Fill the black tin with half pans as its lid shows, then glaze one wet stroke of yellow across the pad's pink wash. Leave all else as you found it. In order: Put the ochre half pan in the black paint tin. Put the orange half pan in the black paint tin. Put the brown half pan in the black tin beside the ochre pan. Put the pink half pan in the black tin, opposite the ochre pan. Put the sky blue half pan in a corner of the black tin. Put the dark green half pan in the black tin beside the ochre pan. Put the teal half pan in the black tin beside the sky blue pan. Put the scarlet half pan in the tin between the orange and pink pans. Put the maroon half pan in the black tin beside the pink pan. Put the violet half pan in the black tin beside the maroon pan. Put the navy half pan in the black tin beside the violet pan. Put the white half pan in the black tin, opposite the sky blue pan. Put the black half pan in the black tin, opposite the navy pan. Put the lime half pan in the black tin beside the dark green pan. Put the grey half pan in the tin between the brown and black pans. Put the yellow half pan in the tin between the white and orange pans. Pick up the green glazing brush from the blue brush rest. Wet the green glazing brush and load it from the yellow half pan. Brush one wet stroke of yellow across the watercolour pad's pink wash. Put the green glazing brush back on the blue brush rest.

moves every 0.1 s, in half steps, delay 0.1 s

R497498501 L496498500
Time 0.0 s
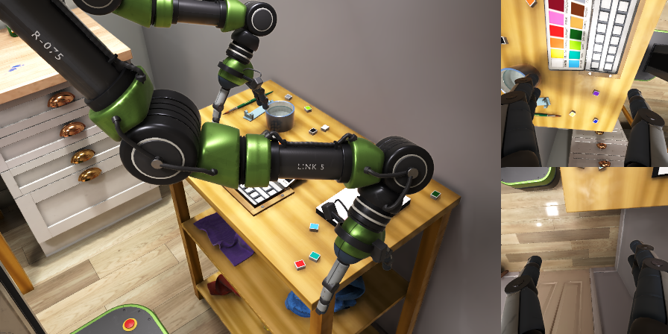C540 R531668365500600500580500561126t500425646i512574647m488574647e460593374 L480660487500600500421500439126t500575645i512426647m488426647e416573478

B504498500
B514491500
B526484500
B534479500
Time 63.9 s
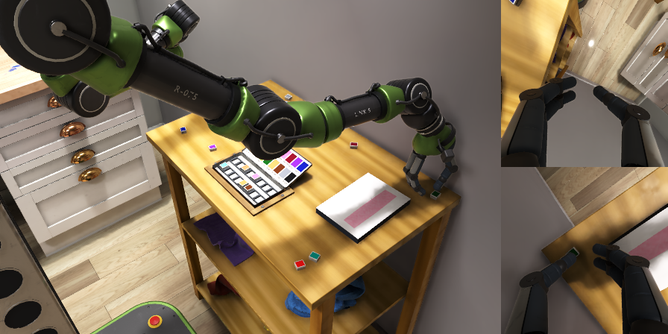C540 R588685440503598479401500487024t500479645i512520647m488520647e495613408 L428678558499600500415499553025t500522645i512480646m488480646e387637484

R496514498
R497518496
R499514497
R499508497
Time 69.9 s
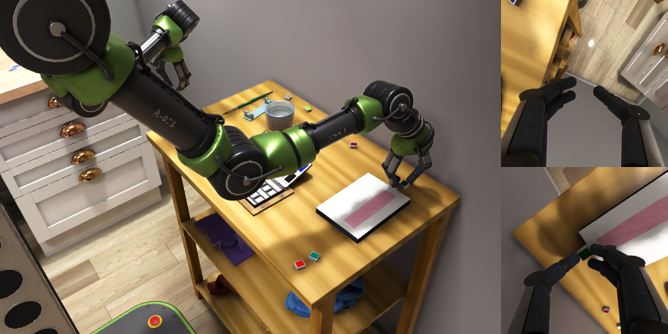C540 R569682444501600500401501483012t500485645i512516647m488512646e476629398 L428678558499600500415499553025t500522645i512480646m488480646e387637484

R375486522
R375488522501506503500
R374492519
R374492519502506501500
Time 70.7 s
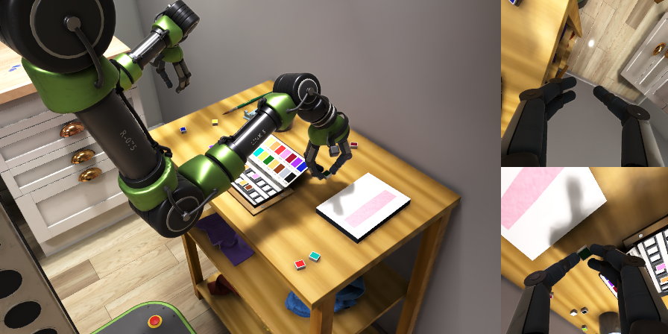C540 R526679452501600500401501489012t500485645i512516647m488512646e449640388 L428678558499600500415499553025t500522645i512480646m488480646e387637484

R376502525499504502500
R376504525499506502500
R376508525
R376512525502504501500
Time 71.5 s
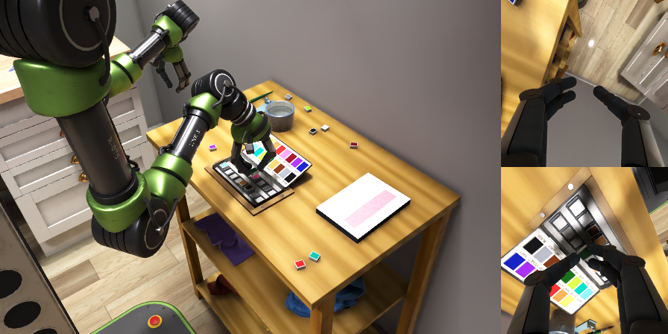C540 R484682461501600500400501494012t500485645i512516647m488512646e437642379 L428678558499600500415499553025t500522645i512480646m488480646e388637484

R450514510
R470514505
R486512501
R496510498
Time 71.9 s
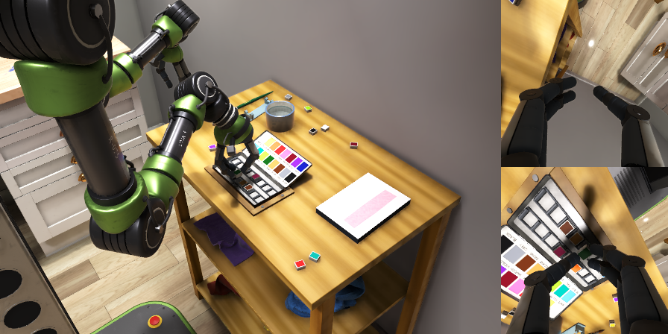C540 R478685462500600500400500495012t500485645i512516647m488512646e437642379 L428678558499600500415499553025t500522645i512480646m488480646e388637484

hold
hold
R498500499
R498500499
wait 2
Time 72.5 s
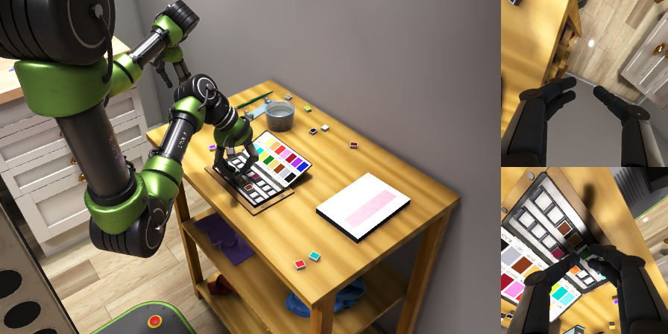C540 R478686462500600500400500495012t500485645i512516647m488512646e437642379 L428678558499600500415499553025t500522645i512480646m488480646e388637484

hold
hold
R501500498
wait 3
R503500499500502500500
R504502500500504500500
R504504500
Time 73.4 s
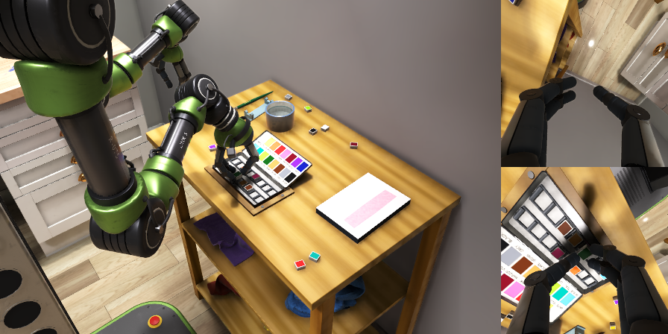C540 R478686463500600500400500496012t500485645i512516647m488512646e437642379 L428678558499600500415499553025t500522645i512480646m488480646e388637484

R503506499
R501506498
R499508497
hold
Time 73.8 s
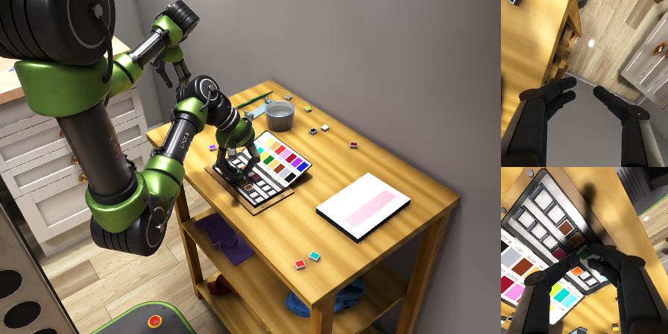C540 R479687463500600500400500497012t500485645i512516647m488512646e437642380 L428678558499600500415499553025t500522645i512480646m488480646e388637484

R499504497t500502499i500495498
R498502499t500501500i500498500
R498502499t500499500i500501500m500501500
Rt500498500i500503500m500503500
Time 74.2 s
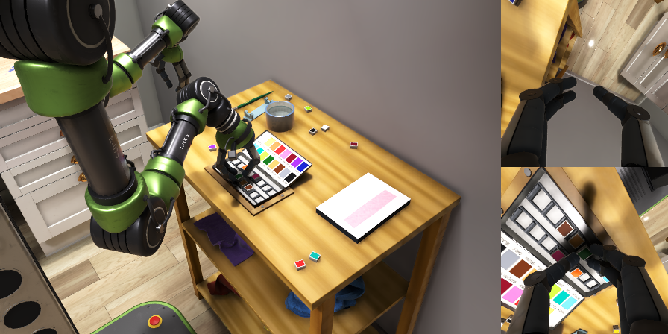C540 R478688463500600500400500497013t500484645i512517647m488512646e437642380 L428678558499600500415499553025t500522645i512480646m488480646e388637484

Rt500497500i500504500m500504500
Rt500497500m500504500
Ri500502500m500504500
R499500497
hold
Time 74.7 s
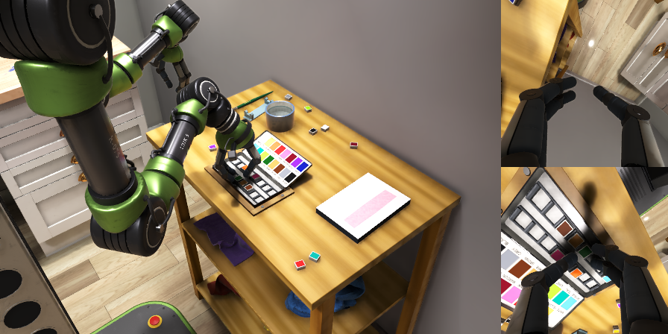C540 R479689463500600500400500497020t500480645i512519647m488517646e437642380 L428678558499600500415499553025t500522645i512480646m488480646e388637484

hold
Ri500502500
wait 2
R499492497
R500484496t500499500i500504501m500501500
R502476492502502501500
R506474485502504501500t500499500i500502500
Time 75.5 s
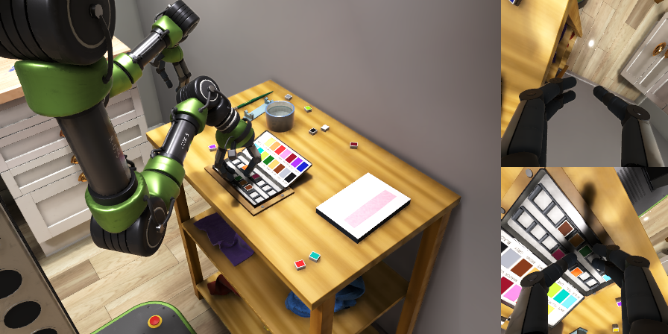C540 R479687463500600500400500497022t500480645i512521647m488518646e437642380 L428678558499600500415499553025t500522645i512480646m488480646e387637484

R515478472500508500500t500499500i500499500m500502501
R526486455500512500500
R541492431500520500500t500499500
R554498411500524500500i500499500
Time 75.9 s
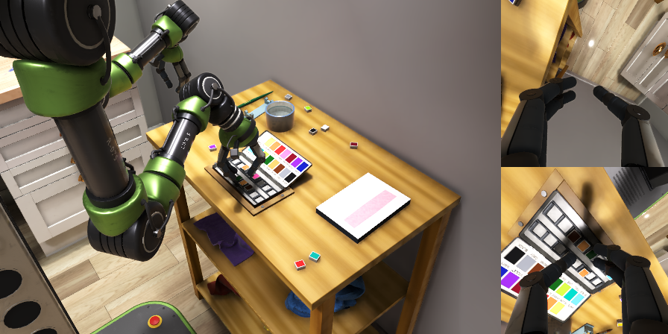C540 R483684456499600500400499504024t500479645i512521647m488520646e436642376 L428678558499600500415500553025t500522645i512480646m488480646e387637484

R563498398501528498500
R567500391499530497500
R569500387498532499500
R569500387498532499500
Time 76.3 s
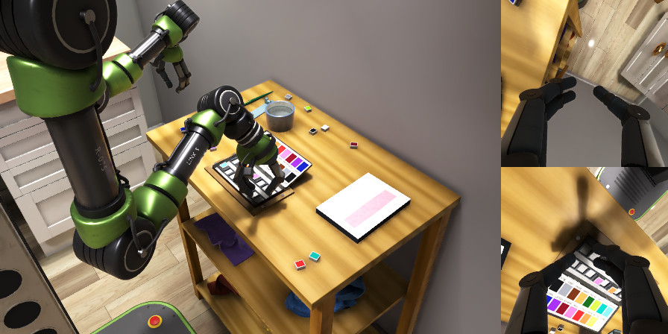C540 R494684438500600501402500521025t500478645i512521647m488520646e432641369 L428678558499600500415500553025t500522645i512480646m488480646e388637484

R569500387498532499500
R568502384498532499500
R570502385499534497500
R568504389499532497500
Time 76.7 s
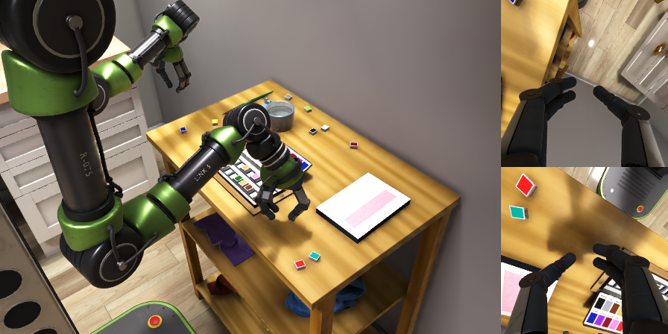C540 R505684420499600501407499538025t500478645i512521647m488520646e428641367 L428678558499600500415500553025t500522645i512480646m488480646e388637484

R562504399499530497500
R554504411498524499500
R541506431498520499500
R528508451498514499500
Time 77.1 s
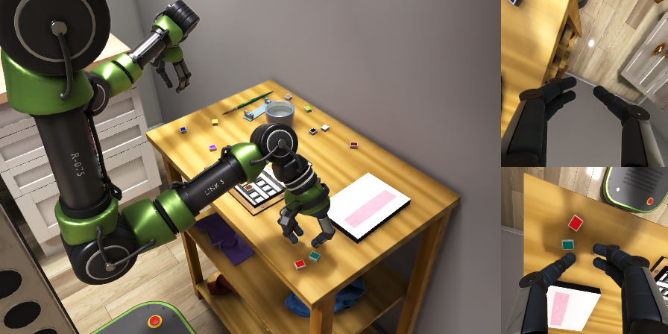C540 R516685403500600501415499553025t500478645i512521647m488520646e427641369 L428678558499600500415499553025t500522645i512480646m488480646e388637484

R515510472
R507510488
R502508496
R500506500
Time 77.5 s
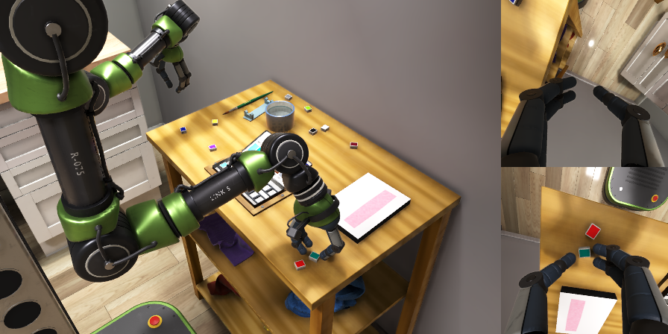C540 R519687398500600500418500557025t500478645i512521647m488520646e427641370 L428678558499600500415499553025t500522645i512480646m488480646e388637484

hold
R498502499
hold
hold
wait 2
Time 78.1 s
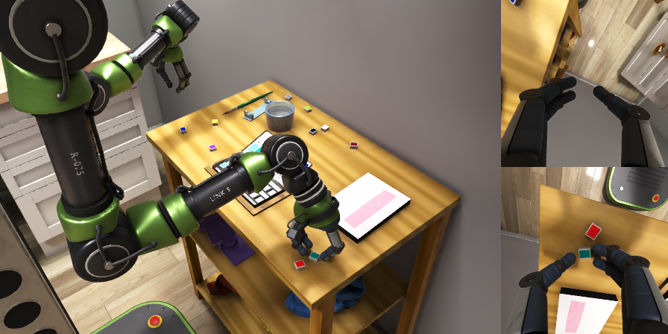C540 R519687399500600500418500557025t500478645i512521647m488520646e427641370 L428678558499600500415499553025t500522645i512480646m488480646e388637484

hold
hold
R500498500
hold
hold
R498498499
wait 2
R498508499
R498514499
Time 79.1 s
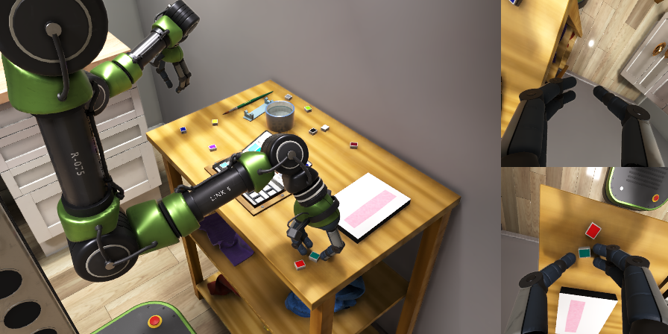C540 R519688399500600500418500557025t500478645i512521647m488520646e427641370 L428678558499600500415499553025t500522645i512480646m488480646e388637484

R498518499
R498514499t500504500i500495500m500496500
R498510499t500505500i500494500m500495500
R498506499t500505500i500494500
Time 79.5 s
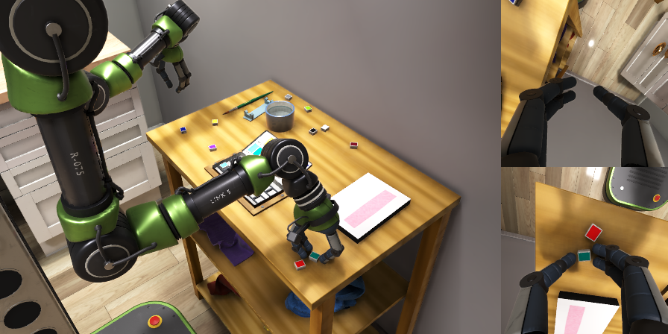C540 R519690399500600500418500557019t500481645i512518647m488517647e427641370 L428678558499600500415499553025t500522645i512480646m488480646e388637484

R498504499i500498500m500499500
Rt500503499i500497499m500498499
Rt500504499i500496499m500497499
Rm500496499
Rt500504499i500496499
R499500497
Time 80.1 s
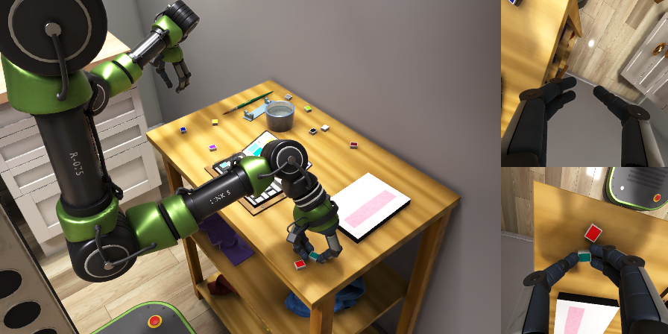C540 R519691399500600500418500557015t500483645i512515647m488515646e427641370 L428678558499600500415499553025t500522645i512480646m488480646e388637484

R499494497
R498486499
R496478503500498500500
R492474511500494500500
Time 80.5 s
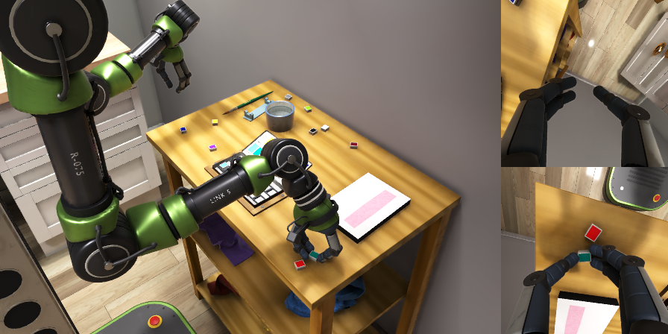C540 R518689399500600500418500557015t500483645i512515647m488515646e427641370 L428678558499600500415499553025t500522645i512480646m488480646e388637484

R481476526500486500500
R470482540500478500500
R457488561500470500500
R448490577502462501500
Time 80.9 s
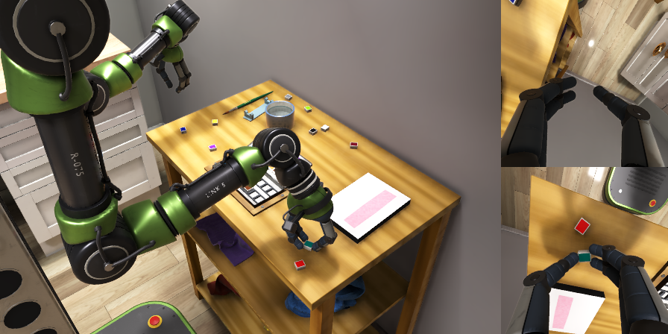C540 R514686406500600500412501547015t500483645i512515647m488515646e426641368 L428678558499600500415499553025t500522645i512480646m488480646e388637484

R441492586502456501500
R439492590502454501500
R439492590502456501500
R439492590502456501500
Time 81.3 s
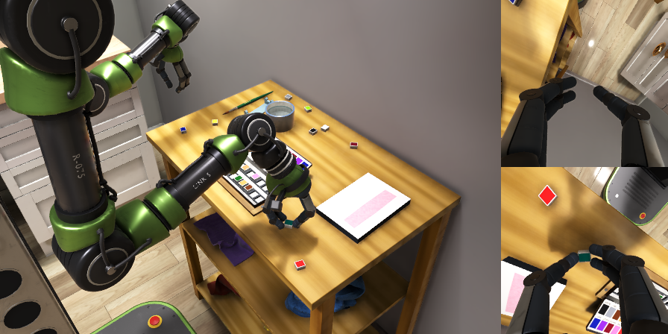C540 R504684421500600500402500522015t500483645i512515647m488515646e426641365 L428678558499600500415499553025t500522645i512480646m488480646e388637484

R439492590502456501500
R439492590502454501500
R439492590502454501500
R439492590502454501500
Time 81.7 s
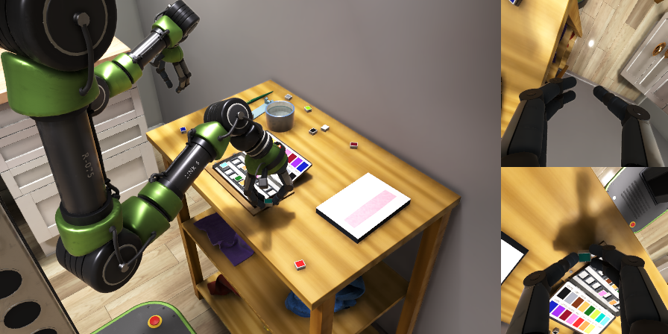C540 R494683437500600500400500495014t500483645i512515647m488515646e429641365 L428678558499600500415499553025t500522645i512480646m488480646e388637484

R440494588502456501500
R440496588502456501500
R440498588502456501500
R438500587502456501500
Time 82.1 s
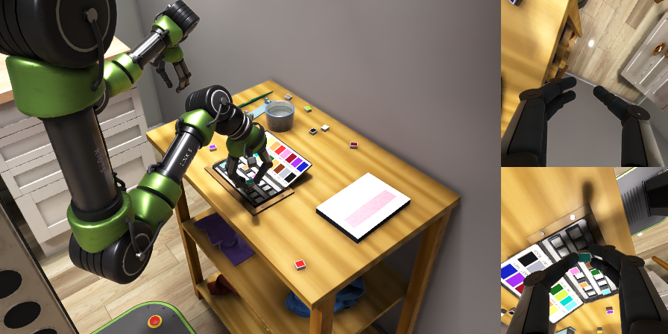C540 R483682453500600500405500468014t500483645i512515647m488515646e433642369 L428678558499600500415499553025t500522645i512480646m488480646e388637484

R442502584500458500500
R445506577502460501500
R458510562502468501500
R469512542502478501500
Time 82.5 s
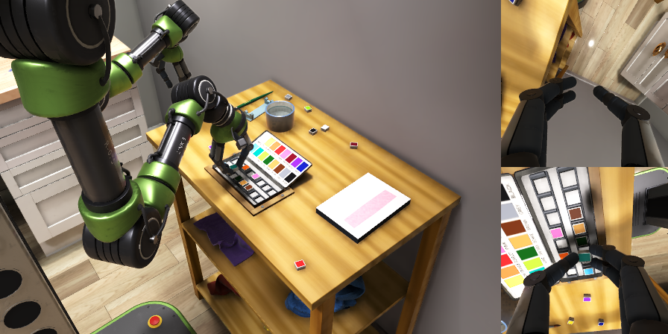C540 R474683467500600500416500446014t500483645i512515647m488515646e436642375 L428678558499600500415499553025t500522645i512480646m488480646e388637484

R483514523502488501500
R491512509
R497508501
R499506497500500500500
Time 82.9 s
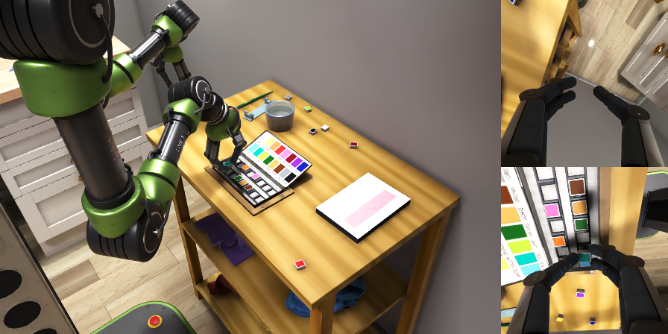C540 R471686470500600500419500442014t500483645i512515647m488515646e436642377 L428678558499600500415499553025t500522645i512480646m488480646e387637484

hold
hold
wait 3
R501502498500498500500
R501506498500496500500
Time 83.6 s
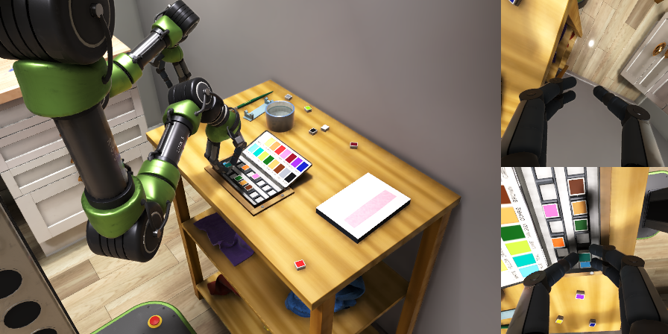C540 R472686470500600500419500442014t500483645i512515647m488515646e436642377 L428678558499600500415499553025t500522645i512480646m488480646e388637484

R501510498
R499510497
hold
R499504497i500498499m500498499
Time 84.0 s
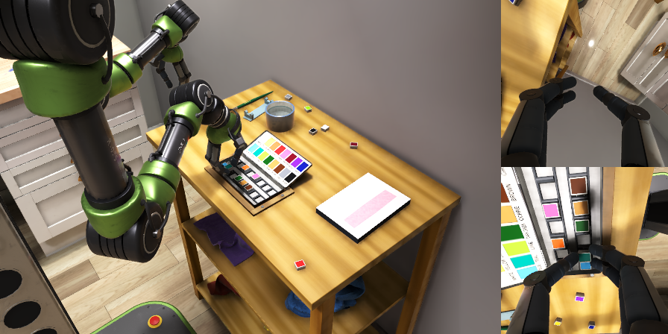C540 R472688470500600500420500441014t500483645i512515647m488515646e436642376 L428678558499600500415499553025t500522645i512480646m488480646e388637484

Rt500501500i500499500m500499500
R498502499t500499500i500501500m500501500
R498502499t500498500i500502500m500502500
Rt500497500i500503500m500503500
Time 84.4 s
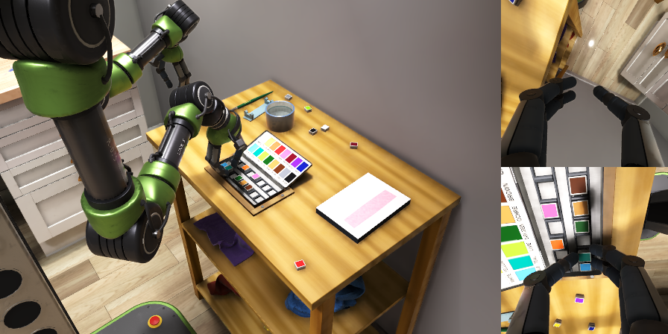C540 R472688470500600500420500441016t500483646i512516647m488516647e436642376 L428678558499600500415499553025t500522645i512480646m488480646e388637484

Ri500503500m500503500
hold
Ri500503500m500503500
R499498497 L501498498
R499492497m500503501 L509498505500506500500
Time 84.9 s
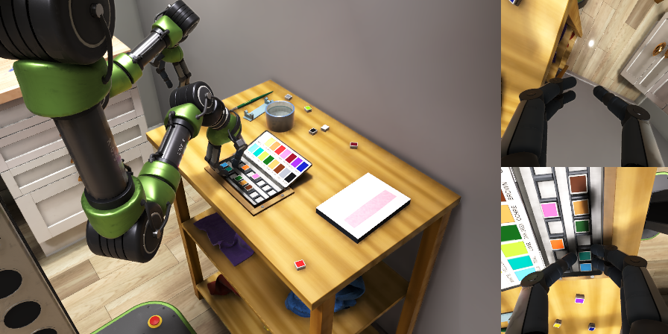C540 R472689470500600500420500441021t500480646i512518646m488518646e436642376 L428678558499600500415499553025t500522645i512480646m488480646e388637484

R500484496t500499500i500504501m500504501 L519500515500514500500
R502476492 L535500528500524500500
R505474487500502500500i500501500m500501500 L550502538500532500500
R512478473500506500500 L558502544501538498500
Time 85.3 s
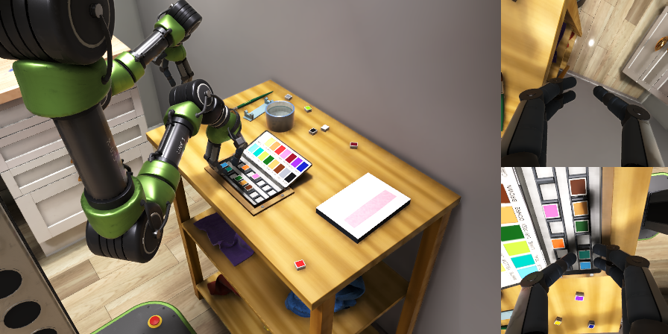C540 R472686470500600500420500441025t500479646i512521647m488521647e436642376 L432679561499600500421500561025t500522645i512480646m488480646e391636487

R523486453500512500500m500499500 L560502545501538498500
R535492430500518500500 L550502538501532498500
R545494411500522500500 L538500527501524498500
R551496396500524500500 L520498513500514500500
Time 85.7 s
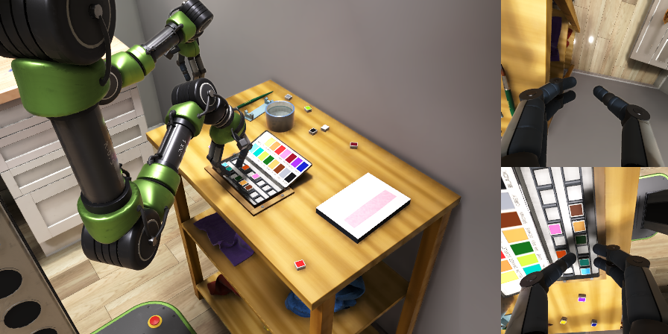C540 R476684461500600500415500447024t500479646i512521647m488520647e434642369 L442679569500600500436500576025t500522645i512480646m488480646e396632492

R555496389500526500500
R556498385501528498500
R556496385499528497500
R557498383498528499500
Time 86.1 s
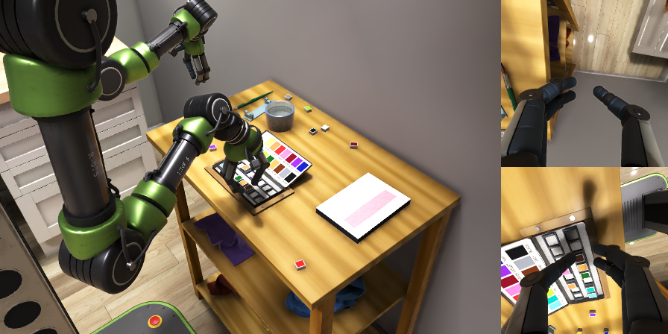C540 R486683442499600501408500461024t500479646i512521647m488520647e427640360 L444679570499600500439500579025t500522645i512480646m488480646e397632493

R558496386498528499500
R558498386498528499500
R556498385498528499500
R557498383498528499500
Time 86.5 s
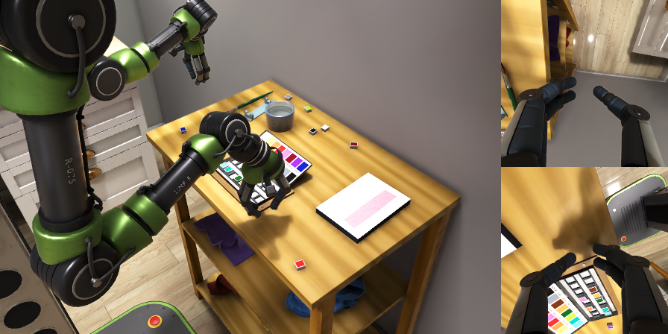C540 R497683422499600501403499477024t500479646i512521647m488520647e418638358 L444679570500600500439500579025t500522645i512480646m488480646e397632493

R558496386499528497500
R553496397499526497500
R545498411498522499500
R534498432498516499500
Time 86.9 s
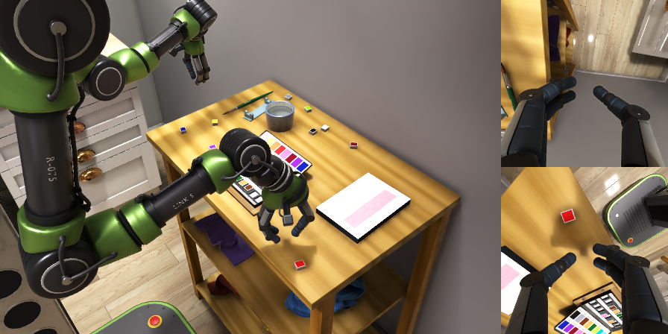C540 R506682403500600501400500494024t500479646i512521647m488520647e412638363 L444679570500600500439500579025t500522645i512480646m488480646e397632493

R524498451498512499500
R512500473
R505500487
hold
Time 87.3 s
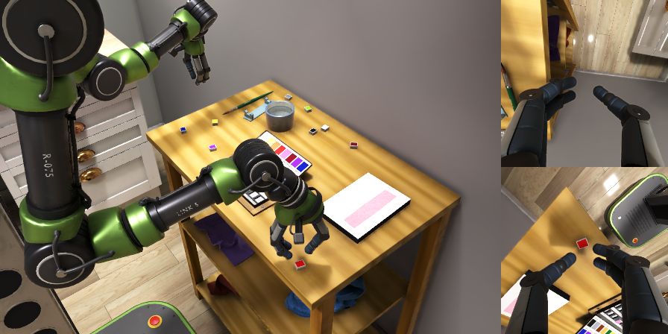C540 R510682396500600501400500500024t500479646i512521647m488520647e412638366 L444679570500600500439500579025t500522645i512480646m488480646e397632493

hold
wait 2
R498498499
Re504510502 Le500508500
Re504518502 Le502516501
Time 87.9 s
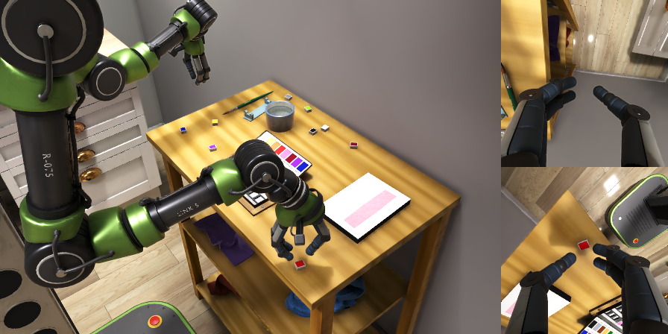C540 R510682395500600500400500500024t500479646i512521647m488520647e412639366 L444679570500600500439500579025t500522645i512480646m488480646e397632493

R499498497e505526503 Le502522501
Re507530504 Le503526504
Re510536503 Le504532505
R500498500e512544504 L498496499e504536505
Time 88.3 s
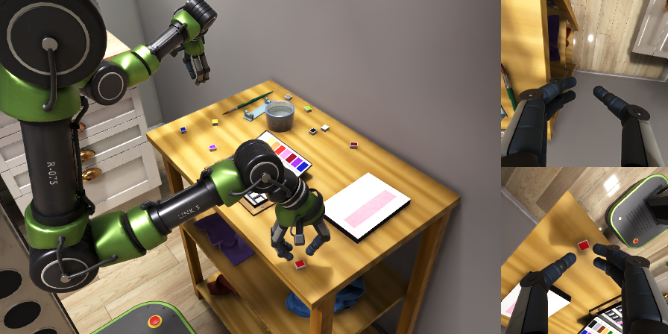C540 R511682395500600500400500500024t500479646i512521647m488520647e413644366 L444679570500600500439500579025t500522645i512480646m488480646e397637493

Re515548506 Le506540506
Re517552507 Le507542508
Re517554507 Le507544508
Re519556508 Le509544509
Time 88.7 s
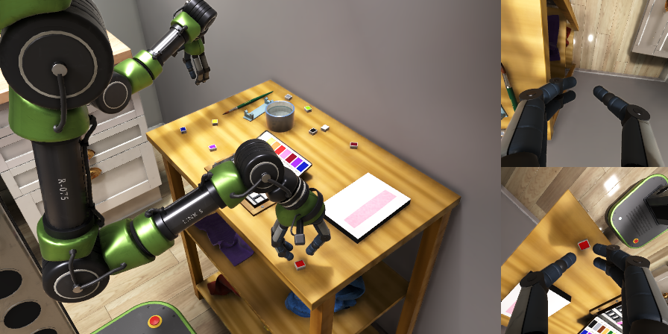C540 R511682395500600500400500500024t500479646i512521647m488520647e415652367 L444679570500600500439500579025t500522645i512480646m488480646e398644494

Re523556508 Le509544509
Re525556509 Le510544510
Re527556510 Le510542512
Re527556510 Le511542513
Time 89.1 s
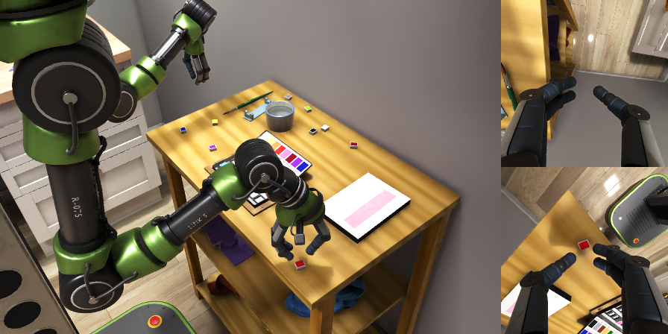C540 R511682395500600500400500500024t500479646i512521647m488520647e419662368 L444679570500600500439500579025t500522645i512480646m488480646e400652496

Re530556511 Le511542513
Re528552511 Le510538512
Re527544510 Le510532510
Re523536508 L500500500e509524509
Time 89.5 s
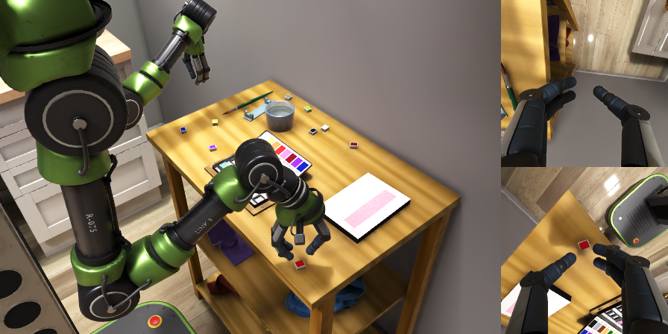C540 R511682395500600500400500500024t500479646i512521647m488520647e423671370 L444679570500600500439500579025t500522645i512480646m488480646e402658498

Re519528508 Le505520507
R499502497
hold
hold
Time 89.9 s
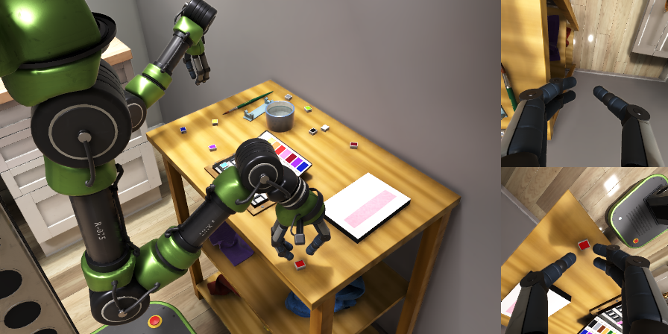C540 R511682395500600500400500500024t500479646i512521647m488520647e426675371 L444679570500600500439500579025t500522645i512480646m488480646e402661499

R498500499
hold
L499500497
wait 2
R498506499
R498512499
R498518499
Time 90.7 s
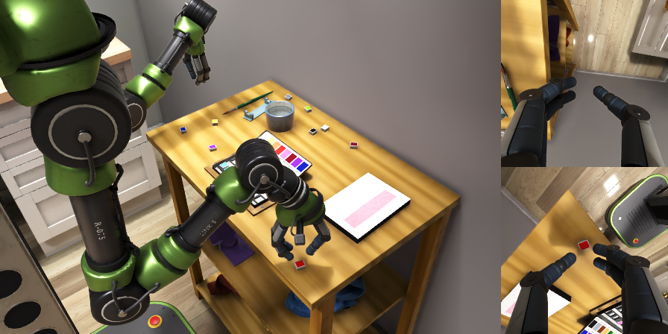C540 R511683395500600500400500500024t500479646i512521647m488520647e425675371 L444679570500600500439500579025t500522645i512480646m488480646e402661499

R498520499
R498520499
R498516499
R498510499
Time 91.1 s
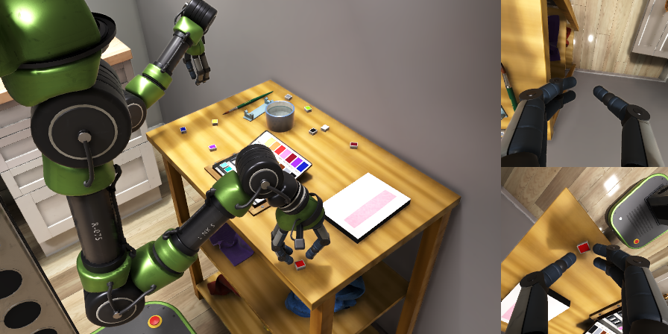C540 R511686395500600500400500500024t500479646i512521647m488520647e423674370 L444679570500600500439500579025t500522645i512480646m488480646e402661499

R498506499
hold
hold
hold
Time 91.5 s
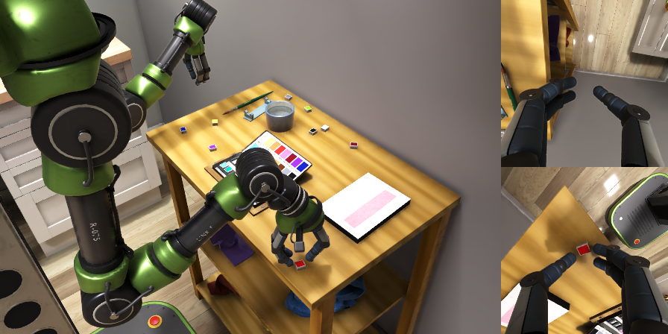C540 R510687395500600500400500500024t500479646i512521647m488520647e422674369 L444679570500600500439500579025t500522645i512480646m488480646e402661499

R499500497
hold
hold
R498500499
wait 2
R498506499
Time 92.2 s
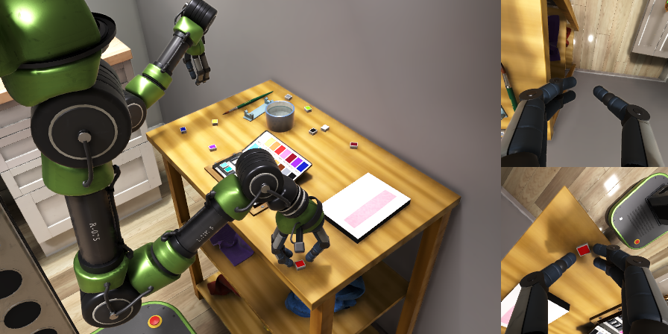C540 R510687395500600500400500500024t500479646i512521647m488520647e422674369 L444679570500600500439500579025t500522645i512480646m488480646e402661499

R499514497
R499518497
R499516497t500505500i500496500m500496500
R498512499t500506500i500495500m500495500
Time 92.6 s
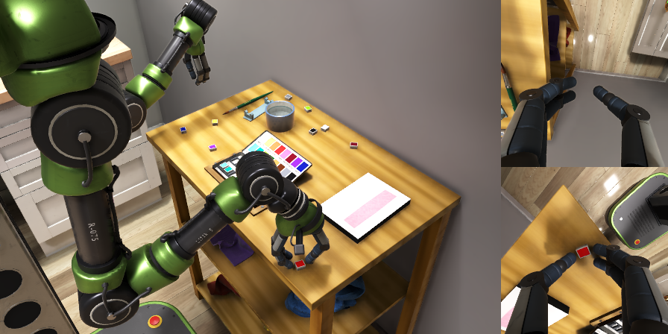C540 R510690395500600500400500500024t500479646i512521647m488520647e421674369 L444679570500600500439500579025t500522645i512480646m488480646e402661499

Rt500506500i500495500m500495500
Ri500495500m500495500
R498504499t500505498i500498499m500497499
Rt500506498i500497499m500497499
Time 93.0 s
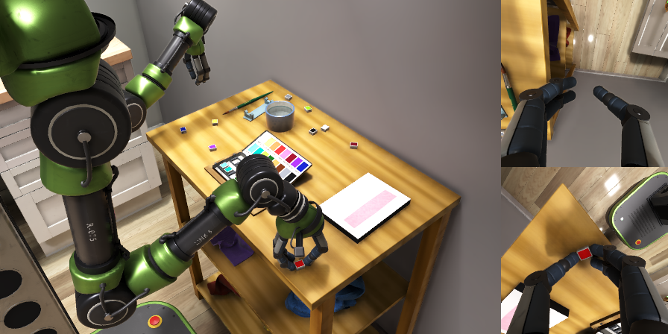C540 R511690395501600500400501500014t500484646i512516647m488514647e420674369 L444679570500600500439500579025t500522645i512480646m488480646e402661499

Rt500506498i500496499m500497499
Ri500496499
R498502499
R498494499
